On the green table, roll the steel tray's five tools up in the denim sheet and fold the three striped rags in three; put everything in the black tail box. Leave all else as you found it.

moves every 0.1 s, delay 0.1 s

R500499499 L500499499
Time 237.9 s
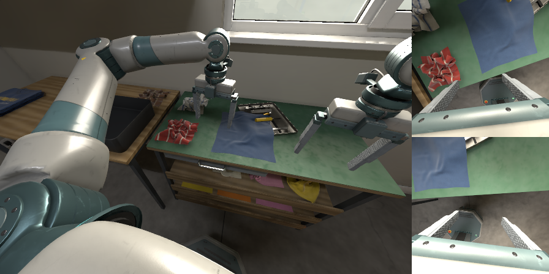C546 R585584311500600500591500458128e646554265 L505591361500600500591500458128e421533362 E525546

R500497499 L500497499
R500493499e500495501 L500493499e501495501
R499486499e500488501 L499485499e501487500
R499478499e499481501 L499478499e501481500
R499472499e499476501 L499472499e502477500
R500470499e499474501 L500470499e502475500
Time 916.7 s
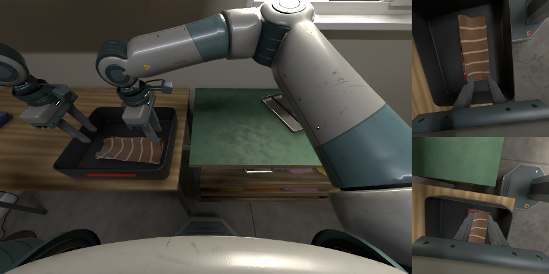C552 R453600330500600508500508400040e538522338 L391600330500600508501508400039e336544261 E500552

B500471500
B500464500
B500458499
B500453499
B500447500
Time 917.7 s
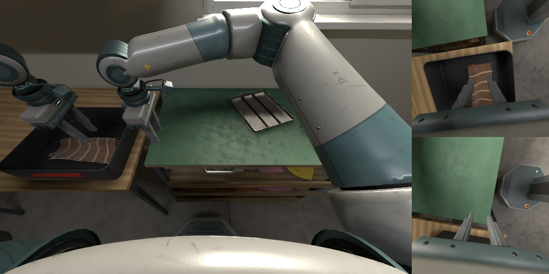C552 R453600330500600508500508400040e533522338 L391600330500600508501508400039e332544261 E500552

B500429499
B500429500
B500429500
B500430499
B500432499
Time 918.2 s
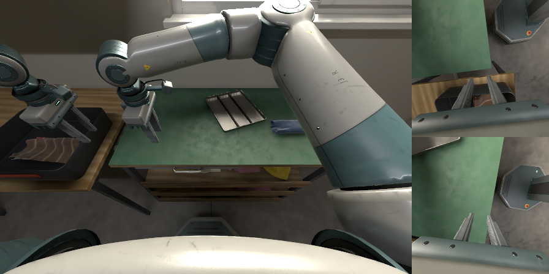C552 R453600330500600508500508400040e533522338 L391600330500600508501508400039e331544261 E500552

B500435499
B500439499
B500443499
B500447500
B500453500
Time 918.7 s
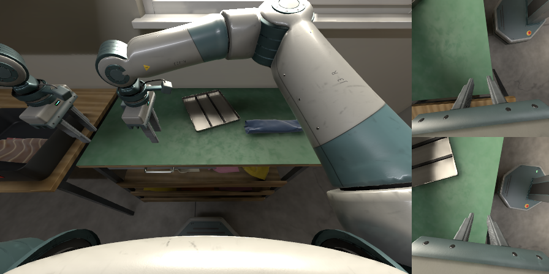C552 R452600330500600508500508400040e536522337 L391600330500600508501508400039e335544261 E500552

B500459499
B500465499
B500472500
B500480500
B500487500
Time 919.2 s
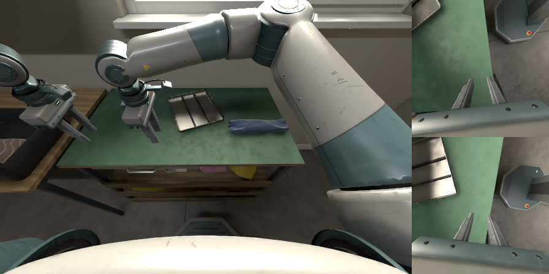C552 R452600330499600508500508400040e534522337 L390600330500600508501508400039e333544261 E500552

B500494500
hold
hold
R514499502 L514499502
R529499505 L529498505
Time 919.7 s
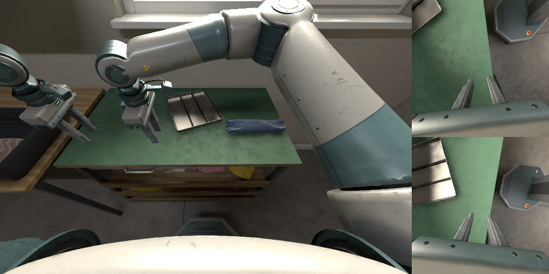C552 R453600330500600508500508400040e538522338 L392600330500600508501508400039e336544261 E500552

R548499510499500500500 L548498509
R561500514 L560499512499500500500
R568500516 L567500514
R571501516499500500500 L570501514498500500500e532489567
R571501516 L571501514e538486567
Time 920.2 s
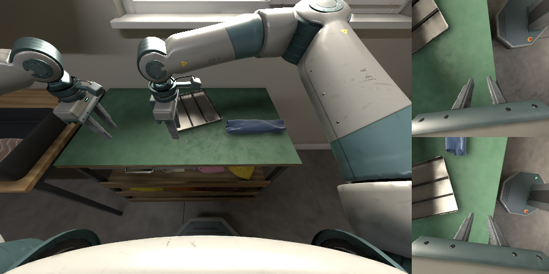C552 R473600335499600508501508400040e554523340 L411600334500600508501508400039e341542278 E500552

R571501516498499499500 L571501514
R571502516 L571501514499499500500
R571502516 L571502515
R571503516499500500500e566508483 L571503515
R571503517499500500500e566507479 L570503515499500499500
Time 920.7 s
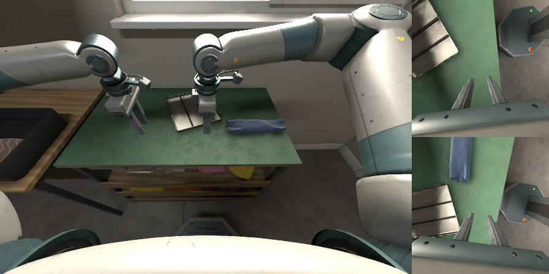C552 R501601342499600506501506400040e584525338 L439601341499600506501506400039e358537305 E500552

R570503517 L570503515
R570503516499500499500 L570503515
R570504516499500499500 L570504516e562498541
R570505517498500499500 L569504516499500499500
R569506517 L569505516
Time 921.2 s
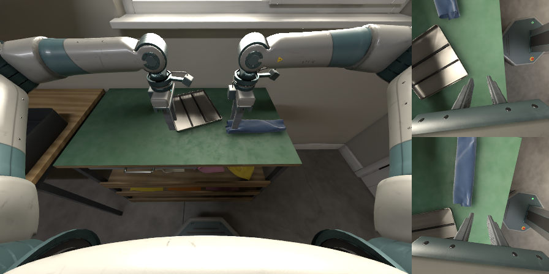C552 R530603350499600504502504400040e610529328 L467603348500600504501504400039e382536325 E500552

R568507517e546513469 L568507516
R568510517499500499500e542512469 L568511516500500500500
R568513518e539514469 L567513516500500500500
R567517518499500499500e534515471 L567517516499500500500
R567519518e530515472 L566519517499500499503
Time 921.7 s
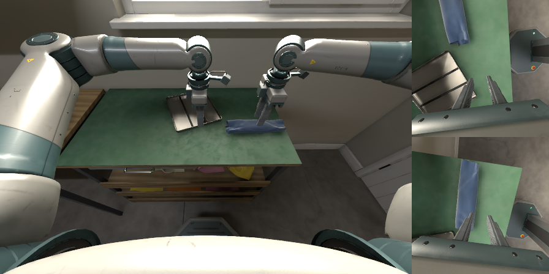C552 R560608359500600502502502400040e632535312 L498608356499600502502502400039e415538339 E500552

R566521518499500500500 L566522518
R564522518 L564523517500500499500
R559521516 L559522516
R552519514500500499500 L551519514e557515501
R541515511 L540516511e545512499
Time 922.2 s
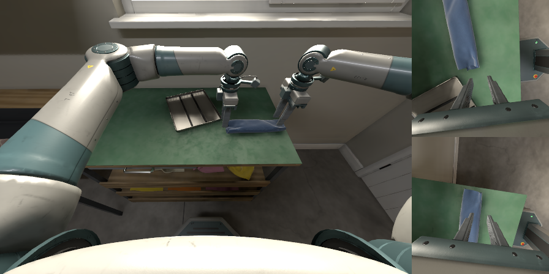C552 R583616365499600501502501400040e641540303 L521616362499600500502500400042e436543342 E500552

R530511508 L529511508501500499500e533508498
R518506504500500499500 L516507505e519505498
R508503502e500501500 L508503502
Re498501503
L500498500e503501500
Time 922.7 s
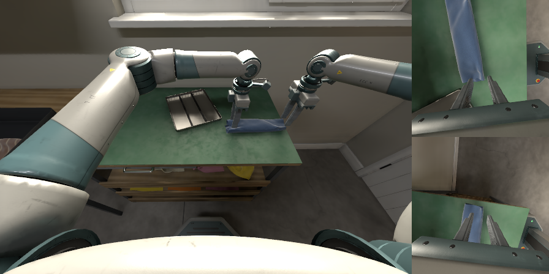C552 R593620368500600500502500400040e644543300 L531619365500600500502500400042e449545342 E500552

Le501505500
hold
hold
hold
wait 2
R498498499 L498499499
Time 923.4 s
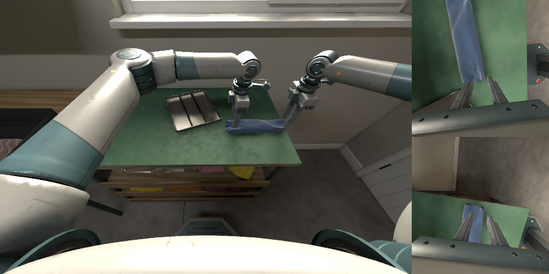C552 R593620369500600500502500400040e644543300 L531620365500600501502501400042e449546342 E500552

hold
R497498499
hold
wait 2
R500506498501501500497 L499507498
R500514498502501500500 L499514497501500500500
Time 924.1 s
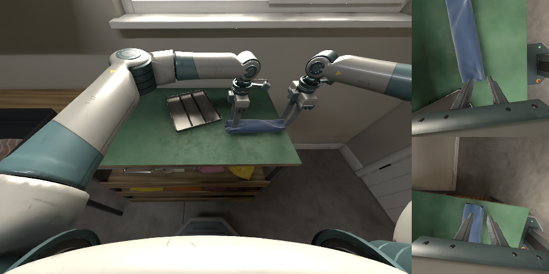C552 R593620368500600500502500400040e644543300 L531620365500600501502501400042e449546342 E500552

R501520498 L499520496502500500500
R501520498502500500500 L499520497503500500500
R501514498502500500500 L499515498
L499508498
hold
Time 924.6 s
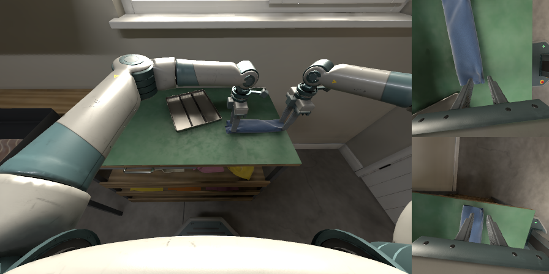C552 R594627368500600503501503400037e645546299 L531627365500600503502503400042e448550342 E500552

hold
hold
R499500500
R499502500 L499501499
R499504499 L499504499
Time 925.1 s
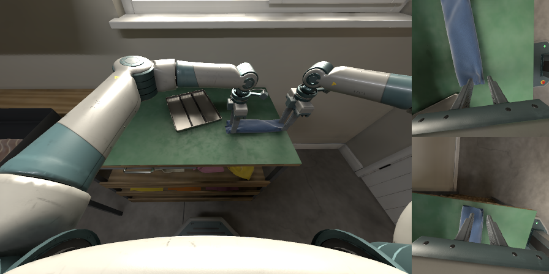C552 R594628368500600503501503400037e645547299 L531628365500600503502503400042e448551342 E500552

R499505499 L499506499
R499506499e497500504 L499506499
R499506499 L499506499
R499506499 L499506499
R499506499 L499506499
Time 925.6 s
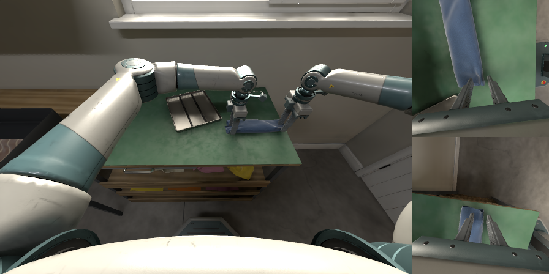C552 R594630368500600503501503400037e644547299 L531630365500600503502503400042e449552342 E500552

R499506499 L499506499
R499506499 L499507499
R499506499 L499507499
R499506500 L499507499
R499506500 L499506500
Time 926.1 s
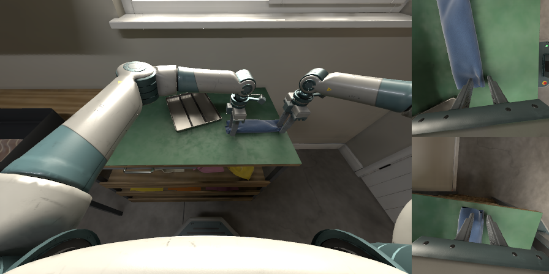C552 R594634368500600503501503400037e644548300 L531634365500600503502503400042e449554342 E500552

R499506500 L499506500
R499505499 L499504499
hold
hold
hold
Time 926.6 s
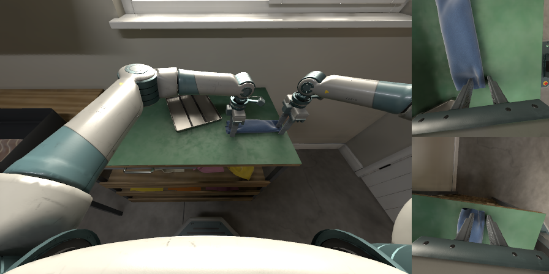C552 R594636368500600503501503400037e644549300 L531636365500600503502503400042e449556342 E500552

hold
L499500499
R499500499501500499497 L499501499500500500495
R499501500 L499501500
R499501500500500500496 L499500501500500500495
R499500501 L499500502
R499500501500500500496 L499501503500500500496
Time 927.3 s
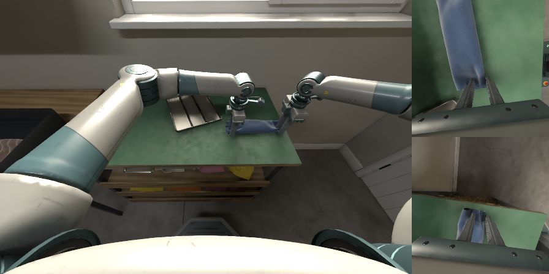C552 R593636369500600504501504400029e644550300 L531636365500600503502503400032e449556342 E500552

R499501502 L500501503
R499501502500500500496 L499501503500500500495
R499501502 L499501503
R500501502500500500496 L499501503500500500495
R500501502 L499501503
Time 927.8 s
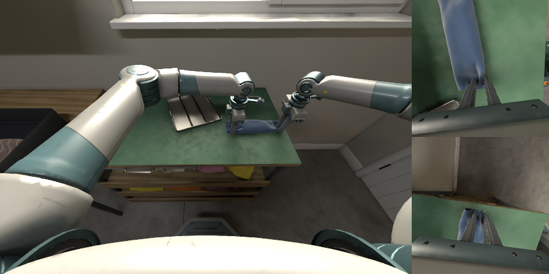C552 R593636370500600504501504400018e644550301 L531636367500600503502503400019e450557342 E500552

R500501502500500499495 L499501503500500500495
R500501503 L499501503
R499502503500500499493 L498502504500500500493
R499501503500500500493 L498502503500500500493
L498502501
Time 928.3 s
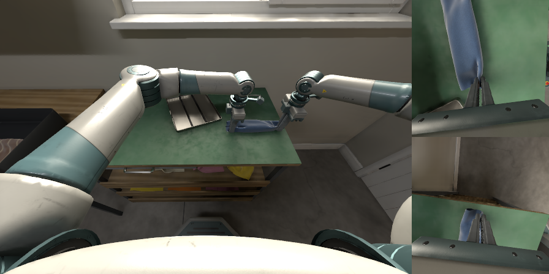C552 R593636371500600504501504400005e643550302 L531636368500600503501503400006e450557342 E500552

hold
hold
hold
L498501500
hold
hold
L498502500
hold
R500500500
R500501500 L498501500
hold
hold
hold
L498502500
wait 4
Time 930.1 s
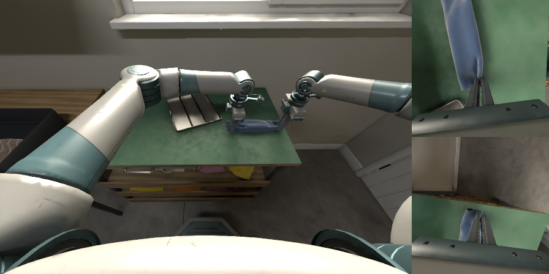C552 R593636371500600504501504400005e643550302 L531636368500600503501503400006e450557342 E500552

L498501499
hold
L498502500
hold
hold
L498501500
hold
L498502500
R500502499
hold
R500501499
hold
hold
L498501499
R500502500
L498502500
hold
R500501499
hold
hold
L498501499
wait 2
L498502500
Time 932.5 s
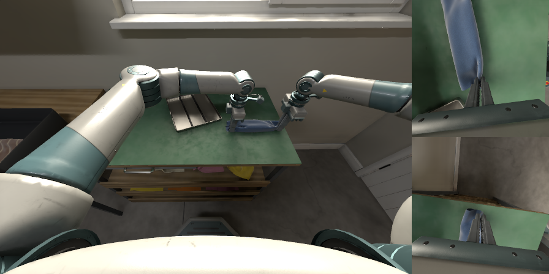C552 R593636371500600504501504400005e643550302 L531636368500600503501503400006e450557342 E500552

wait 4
R500502500 L498501499
hold
L498502500
R500501499 L498502500
hold
hold
R499498499 L498499500
R499494499 L498496500
R499489499 L498491501501500500500
R499485499501500499500 L498486501
R499482500502500499495 L498482502503500500500
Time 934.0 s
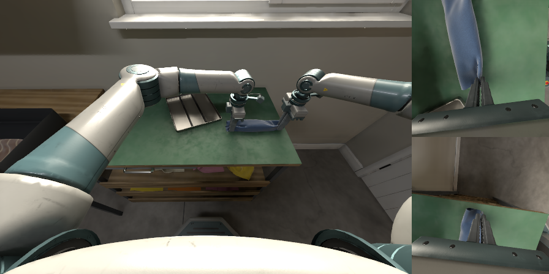C552 R593634371500600504501504400005e643549301 L531635368500600503501503400005e450556342 E500552

R499481501504500499500 L499481502504500500495
R499482502505500500500 L499483503505500500500
R499484502504500500500 L499485504504500500500
R499488502503500500500 L499488504504500500500
R499490502502500500500 L500490503
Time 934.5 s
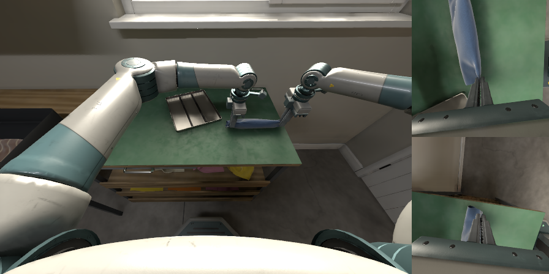C552 R593628372500600509501509400004e644547299 L531628370500600509501509400004e449551342 E500552

R499494501502500500500 L499493501
hold
hold
hold
L499499499
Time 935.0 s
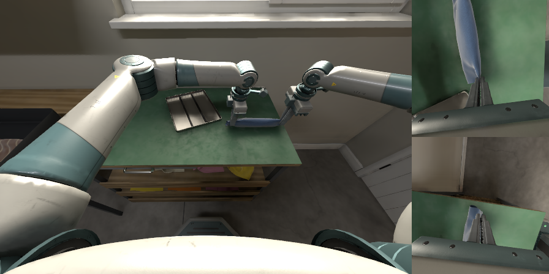C552 R593627372500599510501510401004e645546299 L531626371500599510501510401004e449550342 E500552

hold
hold
hold
hold
R499495501501500500500 L499495501502500500500
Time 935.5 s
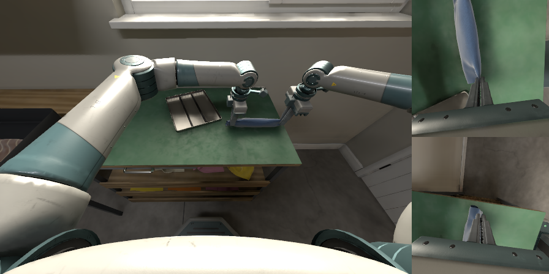C552 R593627372500599510501510401004e645546299 L531626371500599510501510401004e449550342 E500552

R499491502503500500500 L500492503503500500500
R500486504505500500500 L500487505505500500500
R500483505506500500500 L500484505506500500500
R500481504507500500500 L500482504507500500500
R499481502507500500500 L499481503507500500500
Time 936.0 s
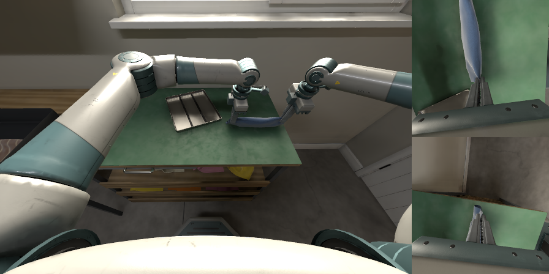C552 R593623374500599515501515401004e646546297 L531623373499599515501515401004e449548342 E500552

R499481500507500500500 L499481500507500500500e497485499
R499481499507500500500e505494492 L498481499507500500500e498485499
R499482497506500500500 L498483498506500500500e498485499
R499483497505500500500 L499485497505500500500e498489499
R499487496504500500500 L499488497504500500500
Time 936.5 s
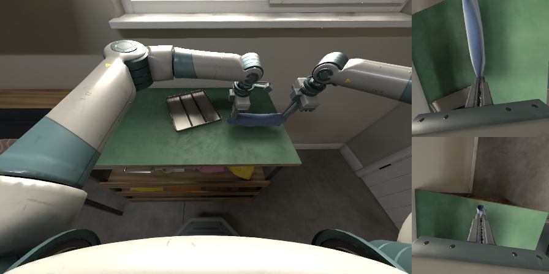C552 R593616374500597524502524403004e648543294 L531616373499597524501524403004e448542342 E500552

R500490496503500500500 L499490497
R499493497 L499493497502499500500
hold
hold
hold
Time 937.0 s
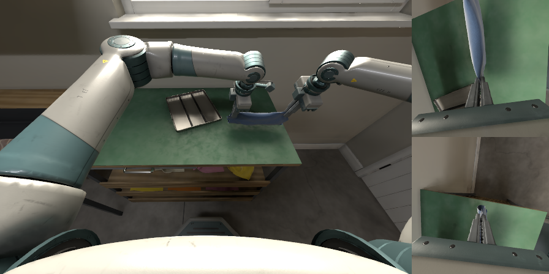C552 R593613373499596527501527404004e649542291 L531614372499596527502527404004e448539342 E500552

hold
hold
hold
hold
hold
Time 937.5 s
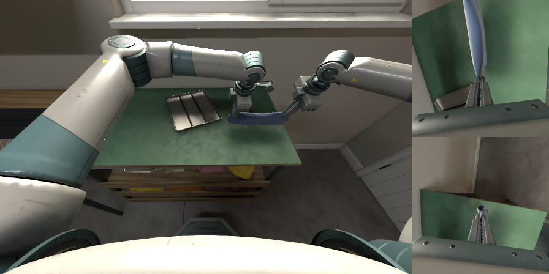C552 R593613373499596527501527404004e649542291 L531614372499596527502527404004e448539342 E500552

hold
hold
hold
hold
hold
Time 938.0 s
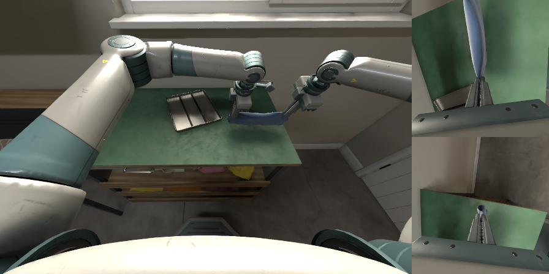C552 R593613373499596527502527404004e649542291 L531614372499596527502527404004e448539342 E500552

hold
hold
hold
hold
hold
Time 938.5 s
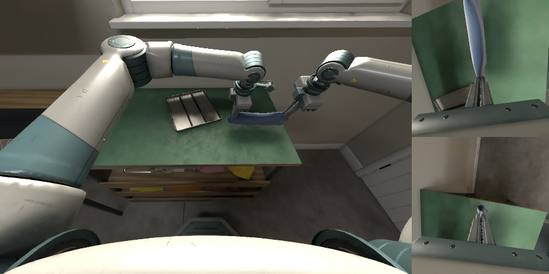C552 R593613373499596527501527404004e649542291 L531614372499596527502527404004e448539342 E500552

hold
hold
hold
hold
hold
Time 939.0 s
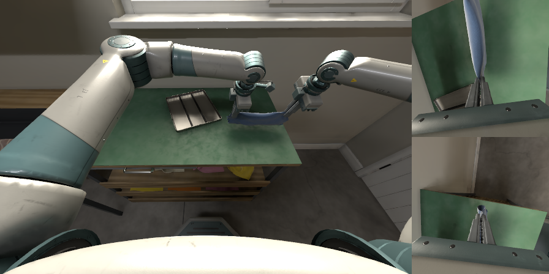C552 R593613373499596527502527404004e649542291 L531614372499596527502527404004e448539342 E500552

hold
hold
hold
hold
hold
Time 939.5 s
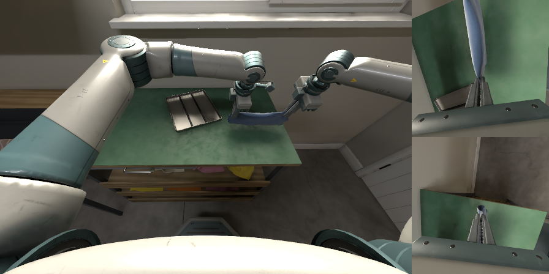C552 R593613373499596527502527404004e649542291 L531614372499596527502527404004e448539342 E500552

hold
hold
hold
hold
hold
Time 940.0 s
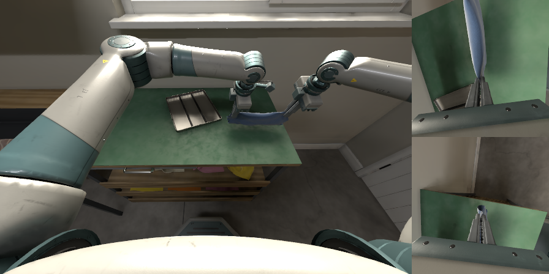C552 R593613373499596527502527404004e649542291 L531614372499596527502527404004e448539342 E500552

hold
hold
hold
hold
hold
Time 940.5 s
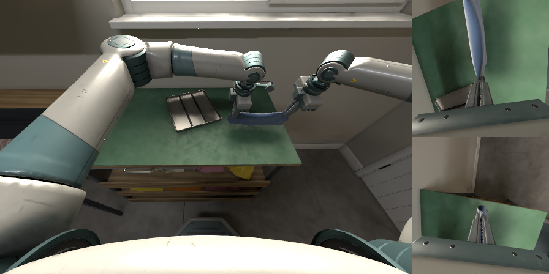C552 R593613373499596527502527404004e649542291 L531614372499596527502527404004e448539342 E500552

hold
hold
hold
hold
hold
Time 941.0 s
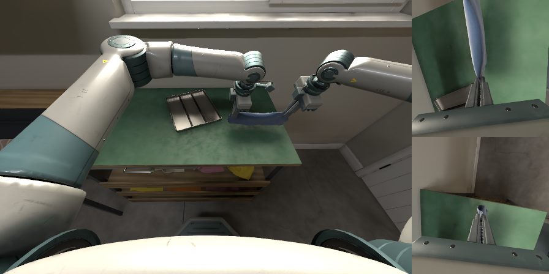C552 R593613373499596527501527404004e649542291 L531614372499596527502527404004e448539342 E500552

hold
hold
hold
hold
hold
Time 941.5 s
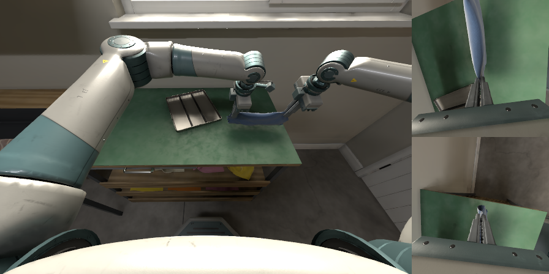C552 R593613373499596527502527404004e649542291 L531614372499596527502527404004e448539342 E500552

hold
hold
hold
hold
hold
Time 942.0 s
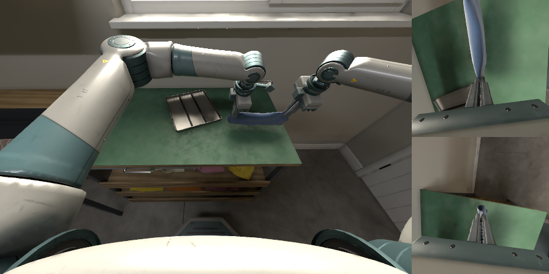C552 R593613373499596527501527404004e649542291 L531614372499596527502527404004e448539342 E500552

hold
hold
hold
hold
hold
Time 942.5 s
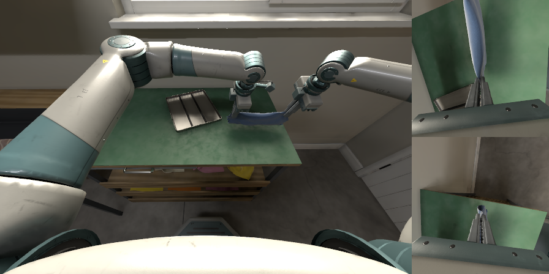C552 R593613373499596527501527404004e649542291 L531614372499596527502527404004e448539342 E500552

hold
hold
hold
hold
hold
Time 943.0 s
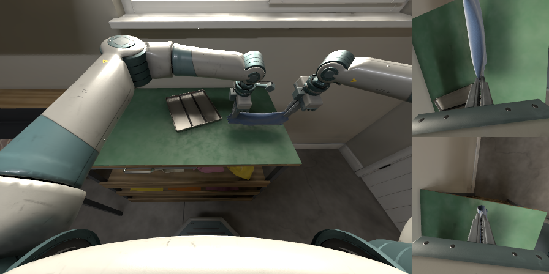C552 R593613373499596527501527404004e649542291 L531614372499596527502527404004e448539342 E500552

hold
hold
hold
hold
hold
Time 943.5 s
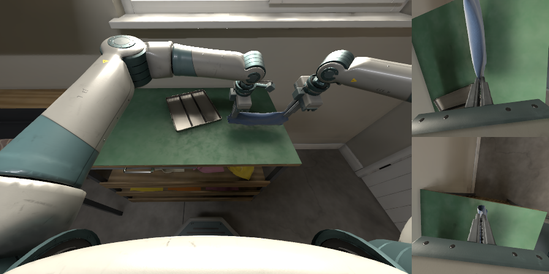C552 R593613373499596527501527404004e649542291 L531614372499596527502527404004e448539342 E500552

R497498495 L496498495
R494497490501500499500 L493497491501500499500
R490497485502500499500 L489497485
R487497481 L486497481
R485497478502500500500 L485497478501501500500
